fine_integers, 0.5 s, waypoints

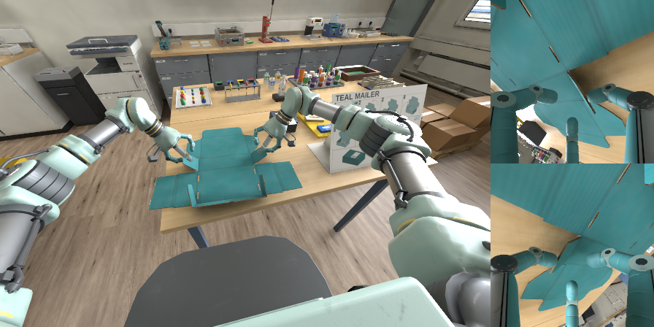R 606 -180 55, 1 49 -87, 3 87 49, 46, tips 0 -31 133, 26 15 132, -27 15 132. L 614 111 57, -2 -48 -88, 2 88 -48, 46, tips 0 31 132, 26 -16 133, -27 -16 133. Base. Head -11 46. Camera 107 -16 511, 68 -13 -72, -19 -98 0
60631,-17973,5484,487,30381,7876,4600,0,-3149,13282,2640,1526,13240,-2692,1539,13248,61362,11063,5654,-441,-30313,7788,4588,0,3099,13234,2642,-1558,13267,-2700,-1555,13251,0,0,0,-1950,7988

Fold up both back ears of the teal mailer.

60671,-15516,7270,478,30294,8141,4607,0,-3101,13272,2668,1534,13251,-2719,1546,13259,61340,8737,7141,-450,-30290,8077,4609,0,3119,13262,2659,-1589,13245,-2680,-1546,13201,1,-11,-6,-1950,7988
